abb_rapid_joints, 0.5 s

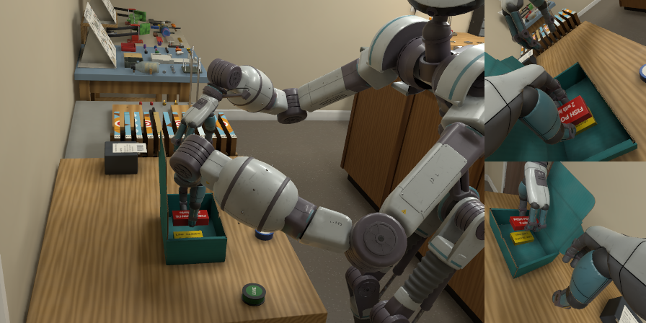R joints 56 42 -28 113 53 -78 7, 704 -190 980, 4 3 -100, 83 55 5, 64, tips 22 15 153, 30 101 155, 5 100 155. L joints 70 24 -42 82 77 -85 -53, 749 43 902, 1 0 -100, 3 100 0, 40, tips 22 -26 153, 30 -87 155, 6 -87 154. Torso joints 491. Base. Camera 949 1169 1610, -25 -87 -43, -97 24 9
T_ROB_R: MoveAbsJ [55.6,41.5,-27.7,112.8,52.9,-78.1,6.6], vmax, fine, tool0;
T_ROB_R: g_MoveTo 64.3;
T_ROB_R: Set_thumb [21.6,15.5,153.2];
T_ROB_R: Set_index [29.6,100.6,154.9];
T_ROB_R: Set_middle [5.3,99.8,154.7];
T_ROB_L: MoveAbsJ [69.7,24.1,-42.0,82.5,77.2,-84.6,-53.3], vmax, fine, tool0;
T_ROB_L: g_MoveTo 40.2;
T_ROB_L: Set_thumb [21.5,-26.5,153.0];
T_ROB_L: Set_index [30.0,-86.8,154.8];
T_ROB_L: Set_middle [5.7,-87.3,154.3];
Set_torso [490.9];
Set_base [0.0,0.0,0.0];

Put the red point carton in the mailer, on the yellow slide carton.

T_ROB_R: g_MoveTo 64.4;
T_ROB_R: Set_thumb [21.6,15.0,153.1];
T_ROB_R: Set_index [29.6,101.0,154.9];
T_ROB_L: MoveAbsJ [67.0,23.2,-42.9,79.2,75.6,-81.4,-57.2], vmax, fine, tool0;
T_ROB_L: g_MoveTo 25.8;
T_ROB_L: Set_thumb [22.3,-35.9,151.3];
T_ROB_L: Set_index [29.8,-80.8,153.6];
T_ROB_L: Set_middle [5.8,-83.8,153.4];
